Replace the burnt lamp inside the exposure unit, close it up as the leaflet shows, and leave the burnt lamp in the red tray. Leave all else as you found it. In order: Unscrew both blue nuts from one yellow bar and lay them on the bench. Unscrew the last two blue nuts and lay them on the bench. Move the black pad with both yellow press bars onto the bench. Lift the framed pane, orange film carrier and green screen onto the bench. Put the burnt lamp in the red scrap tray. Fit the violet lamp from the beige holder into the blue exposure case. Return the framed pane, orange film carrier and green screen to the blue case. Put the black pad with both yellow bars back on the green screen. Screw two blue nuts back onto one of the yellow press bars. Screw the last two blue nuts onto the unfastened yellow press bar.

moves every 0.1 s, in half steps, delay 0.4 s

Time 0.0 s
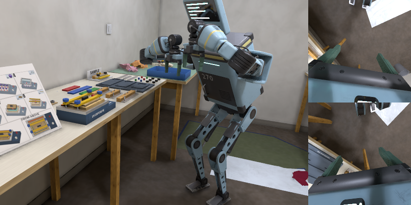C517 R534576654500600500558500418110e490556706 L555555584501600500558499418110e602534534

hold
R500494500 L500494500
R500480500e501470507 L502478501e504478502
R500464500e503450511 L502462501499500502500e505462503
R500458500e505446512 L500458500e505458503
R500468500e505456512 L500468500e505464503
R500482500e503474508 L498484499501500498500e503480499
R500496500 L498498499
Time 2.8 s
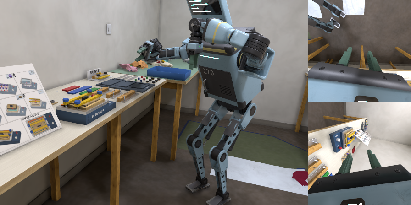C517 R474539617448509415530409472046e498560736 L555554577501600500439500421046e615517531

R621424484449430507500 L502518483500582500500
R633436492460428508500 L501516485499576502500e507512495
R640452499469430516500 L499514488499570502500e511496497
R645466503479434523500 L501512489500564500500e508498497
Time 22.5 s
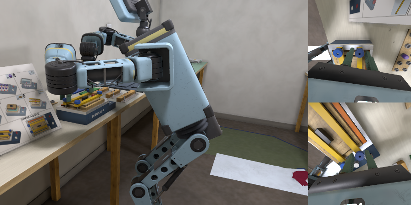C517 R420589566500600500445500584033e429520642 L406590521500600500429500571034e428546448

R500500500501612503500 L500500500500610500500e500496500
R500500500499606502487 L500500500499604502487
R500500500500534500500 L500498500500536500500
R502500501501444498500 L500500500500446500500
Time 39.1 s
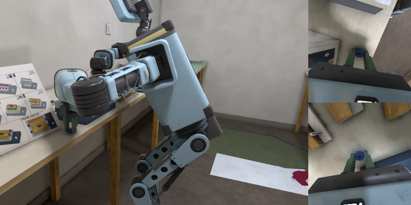C517 R424612602500600500585500448027e445545675 L421613489500600500595500467026e458552421

R500468500 L500464500
R500442500502516501500 L500436500500518500500
R500416500502546501500 L502408501500552500500
R501402498500570500500e504448505 L501396503500578500500
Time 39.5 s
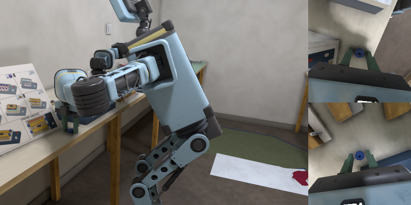C517 R424612602500600500585500448038e445545675 L421613489500600500595500467038e458552421

R502400496500582500500e504442502 L501398507498590499500
R504414484500588500500e492448485 L500416518498594499500
R510438460500590500500 L499442533500594500500
R514458439500588500500 L497462548500592500500e451486533
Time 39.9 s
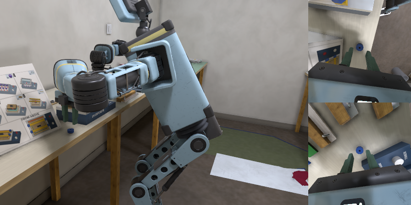C517 R424597602500600500571500429038e446536675 L421597489500600500583501444039e457546421

R517476428501588498500 L498478555498592499500e446490539
R518484422500588500500 L499484558498592499500e446496544
R520486418502588501500 L498484560500592500500e447494549
R521486416500590500500e468458418 L498484560500594500500e452482545
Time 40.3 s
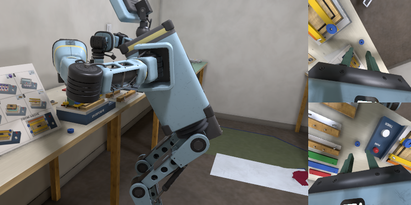C517 R426580595500600500512500401038e441527669 L421580494500600500526501403039e449542426

R522484414499590502500 L500486556500594500500e459478544
R518486426499590502500 L498488546502594501500e470482536
R514490447499590502500 L500492527502594501500e486480518
R509494466499590502500 L501496512499594502500e495488506
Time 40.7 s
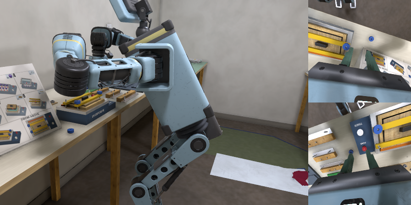C517 R430576578500600501447501415038e433518652 L420576507500600500456500410039e437540436

R504496484499590502500 L499498506499594502500e495500504
R501496494500590500500 L500498504500594500500
R501498498500590500500 L501498503500594500500
R499498497499590502500 L499498502500596500500e501492498
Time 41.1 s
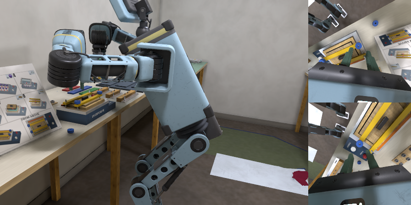C517 R434573563500600501405500468038e431511639 L420574515500600500408500462039e433536441

R501498498499590502500 L499498502499596502500e503480499
R501498498499590502500 L500498500499594502500
R500500500500590500500 L500500500500594500500
R500500500500590500500 L500500500500594500500
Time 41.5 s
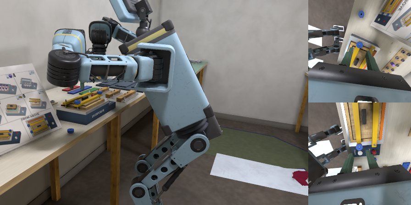C517 R434573562500600500407500536038e433505637 L420574516500600500406500533039e432536442

R500498500500590500500 L500498500499596502500e498504499
R500498500500590500500e509488496 L500498500499596502500e502484496
R499498502502590501500 L500498500500594500500e504484497
R500498500501590503500e503492499 L500498500500594500500
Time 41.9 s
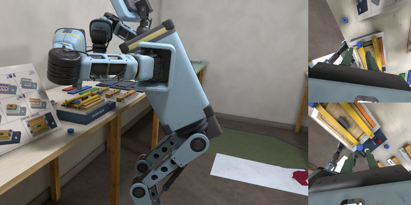C517 R435573561500600500451500587038e435500636 L420573516500600500452500587039e432537442

R500502500500590500500e497506501 L501502498500594500500
R500502500500588500500e496508503 L500502500500594500500
R500500500502588501500e497504501 L500502500499594502500
R500506500500578500505 L500506500499586502504
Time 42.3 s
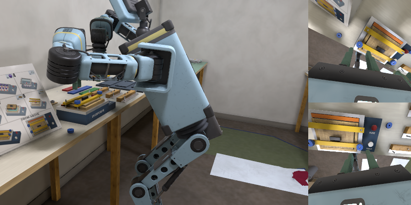C517 R435572561500600500527500596038e437497635 L420573516500600500531500595039e432535442

R500514500499554502500 L500512500500566500500
R500522500500532500506 L500520500500542500503
R500522500 L498522499500518500500
R500518500500502500500 L500520500
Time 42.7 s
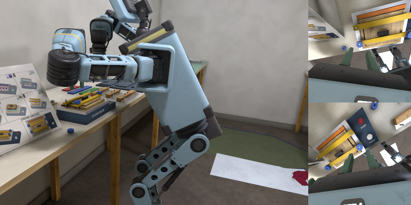C517 R435572561500600500576500565038e437498635 L420573516500600500581500559039e432538442

R500512500 L500512500500500500500
R500506500 L500506500
hold
hold
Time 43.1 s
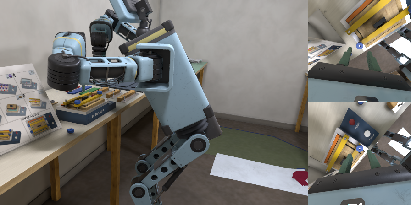C517 R435577561500600500588500548045e436498634 L420578516500600500594500535045e432541442

hold
R500522500500502500495 L500522500500502500495
R503544499500504500490 L500544500500502500490e505516496
R501548498500504500500 L500548500500502500500
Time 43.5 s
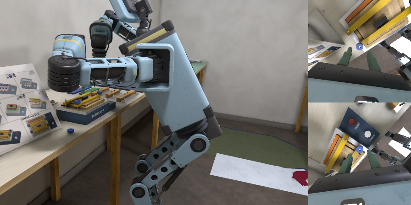C517 R435578561500600500587500548045e436498634 L420579516500600500594500535045e432541442

R500538500500504500500 L500538500500504500500
R502528501500504500500 L500526500
R503516499 L499514502
R500506500 L500508500
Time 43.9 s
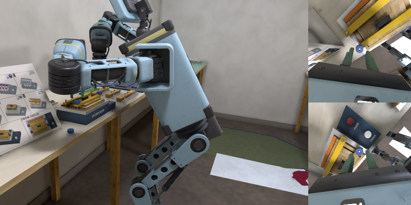C517 R435585561500600500589500547035e434501632 L420586516500600500594500534035e433544441

R498502499500492500483 L500502500500492500483
R500500500500452500500 L500500500500452500500
R500500500500408500500 L500500500500408500500
R500500500500386500500e491524509 L500500500500388500500e501496498
